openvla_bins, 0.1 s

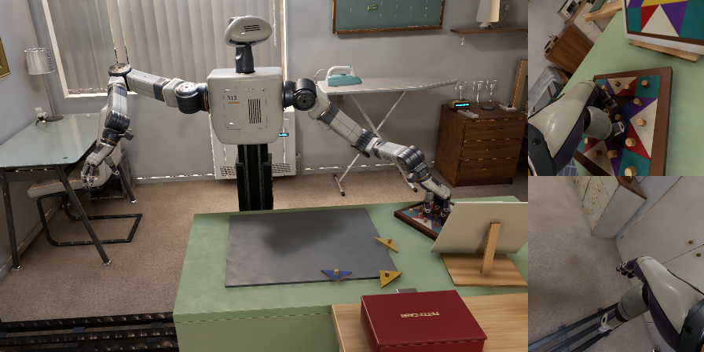R -589 19 1609, 4 91 42, -67 33 -66, 96, tips 15 -12 123, 21 106 124, 4 106 125, -13 107 122, -28 104 102. L 604 136 1542, 5 90 42, -91 -13 38, 8, tips 15 -31 124, 16 -62 125, 6 -44 73, -10 -40 65, -21 -39 59. Base. Camera 1684, -4 -91 -42

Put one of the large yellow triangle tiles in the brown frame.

128 128 128 128 128 128 255 128 128 128 128 128 128 128 128 128 128 128 128 128 128 128 128 124 126 128 128 128 21 128 128 128 128 128 128 128 128 128 128 128 128 128 128 128 128 128 128
